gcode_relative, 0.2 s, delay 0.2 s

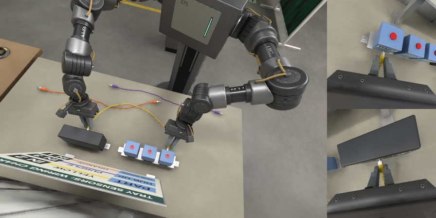R 744 -157 54, 30 27 -92, 30 -94 -18, 13. L 630 193 53, 54 -3 -84, 30 -93 23, 13. Base. Camera 854 190 759, -46 -14 -88, -50 86 13

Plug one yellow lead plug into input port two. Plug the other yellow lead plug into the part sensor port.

T1 G91 G1 X3.2 Y0.7 Z0.2 A0.0 B0.0 C0.0 S0.5
T2 G91 G1 X2.9 Y1.4 Z0.2 A0.1 B0.0 C-0.2 S0.0
